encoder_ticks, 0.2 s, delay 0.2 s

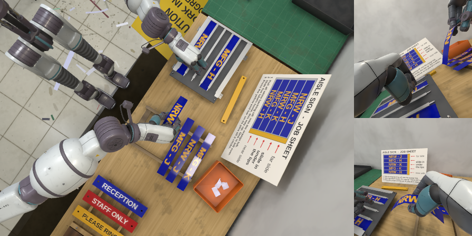R joints 65 45 -75 118 35 -51 91, 617 24 177, 0 58 -81, 100 2 2, 5, tips 21 39 153, 24 75 155, 8 54 91. L joints 1 38 -16 125 -11 -42 49, 599 249 104, 59 -4 -80, -80 2 -59, 0, tips 30 -55 100, 26 -59 153, 8 -54 93. Torso joints 564. Base. Camera 670 -19 1041, -4 6 -100, 83 55 0
2789,2564,1194,3395,2445,1468,3079,5,21,39,153,24,75,155,8,54,91,2063,2485,1871,3474,1921,1568,2603,0,30,-55,100,26,-59,153,8,-54,93,564,0,0,2048

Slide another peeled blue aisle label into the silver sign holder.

2764,2445,1186,3373,2308,1397,3147,4,21,39,153,24,74,154,8,54,91,2052,2469,1884,3477,1894,1556,2608,0,30,-55,100,26,-59,153,8,-54,93,563,0,0,2048
